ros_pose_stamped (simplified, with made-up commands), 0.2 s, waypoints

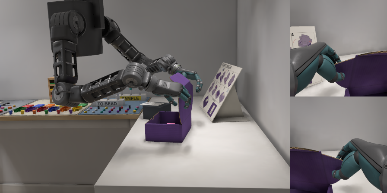R 563 -369 176, 27 58 -77, 96 -20 19, 33, tips 15 22 125, 21 70 125, 4 71 126, -12 70 122. L 579 -64 178, 21 -60 -77, -98 -10 -19, 27, tips 14 -26 124, 21 -68 126, 4 -68 126, -13 -68 121. Base. Camera 738 -1619 422, -24 96 -17, 97 24 -5
right_pose: {position: {x: 0.5631, y: -0.3691, z: 0.1758}, orientation: {x: -0.710, y: -0.616, z: -0.313, w: 0.139}}
right_gripper: {position: 0.0330}
right_thumb: {thumb_x: 0.0151, thumb_y: 0.0224, thumb_z: 0.1247}
right_index: {index_x: 0.0207, index_y: 0.0703, index_z: 0.1255}
right_middle: {middle_x: 0.0042, middle_y: 0.0705, middle_z: 0.1255}
right_ring: {ring_x: -0.0124, ring_y: 0.0696, ring_z: 0.1216}
left_pose: {position: {x: 0.5788, y: -0.0645, z: 0.1776}, orientation: {x: 0.676, y: -0.654, z: 0.305, w: 0.152}}
left_gripper: {position: 0.0267}
left_thumb: {thumb_x: 0.0145, thumb_y: -0.0260, thumb_z: 0.1244}
left_index: {index_x: 0.0212, index_y: -0.0679, index_z: 0.1256}
left_middle: {middle_x: 0.0037, middle_y: -0.0675, middle_z: 0.1255}
left_ring: {ring_x: -0.0126, ring_y: -0.0683, ring_z: 0.1213}
base: {forward: 0.0000, left: 0.0000, turn_left: 0.000}

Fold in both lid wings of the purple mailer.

right_pose: {position: {x: 0.5639, y: -0.3685, z: 0.1756}, orientation: {x: -0.710, y: -0.616, z: -0.313, w: 0.139}}
right_gripper: {position: 0.0266}
right_thumb: {thumb_x: 0.0151, thumb_y: 0.0265, thumb_z: 0.1241}
right_index: {index_x: 0.0207, index_y: 0.0669, index_z: 0.1250}
right_middle: {middle_x: 0.0041, middle_y: 0.0675, middle_z: 0.1251}
right_ring: {ring_x: -0.0124, ring_y: 0.0680, ring_z: 0.1216}
left_pose: {position: {x: 0.5788, y: -0.0646, z: 0.1775}, orientation: {x: 0.676, y: -0.654, z: 0.305, w: 0.152}}
left_gripper: {position: 0.0268}
left_thumb: {thumb_x: 0.0145, thumb_y: -0.0256, thumb_z: 0.1244}
left_index: {index_x: 0.0212, index_y: -0.0676, index_z: 0.1249}
left_middle: {middle_x: 0.0037, middle_y: -0.0666, middle_z: 0.1247}
left_ring: {ring_x: -0.0126, ring_y: -0.0683, ring_z: 0.1214}
base: {forward: 0.0002, left: 0.0000, turn_left: 0.000}
